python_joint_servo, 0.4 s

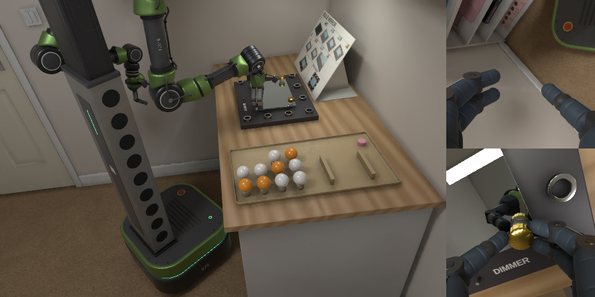R joints 16 -12 114 30 -75 131, 426 -269 866, -1 0 -100, -85 -53 1, 23, tips 0 -21 145, 12 18 146, -12 20 146. L joints -1 -51 132 0 -97 1, 164 220 842, 39 0 -92, -92 0 -39, 46, tips 0 32 145, 12 -31 147, -12 -30 147. Torso joints 692. Base. Camera -439 -1171 1594, 46 65 -61, 75 -65 -12
right.servo_j([0.287, -0.212, 1.981, 0.515, -1.312, 2.281])
right.gripper.move(0.023)
right.move_thumb(0.000, -0.021, 0.145)
right.move_index(0.012, 0.018, 0.146)
right.move_middle(-0.012, 0.020, 0.146)
left.servo_j([-0.016, -0.896, 2.296, 0.004, -1.697, 0.014])
left.gripper.move(0.046)
left.move_thumb(0.000, 0.032, 0.145)
left.move_index(0.012, -0.031, 0.147)
left.move_middle(-0.012, -0.030, 0.147)
torso.move(0.692)
base.move(0.000, 0.000, 0.000)

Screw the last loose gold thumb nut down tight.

right.servo_j([0.330, -0.037, 1.811, 0.714, -1.942, 1.450])
right.move_thumb(0.000, -0.020, 0.146)
right.move_index(0.012, 0.018, 0.147)
right.move_middle(-0.012, 0.019, 0.147)
left.servo_j([-0.014, -0.896, 2.296, 0.004, -1.697, 0.013])
left.move_thumb(0.000, 0.033, 0.146)
left.move_middle(-0.012, -0.031, 0.146)
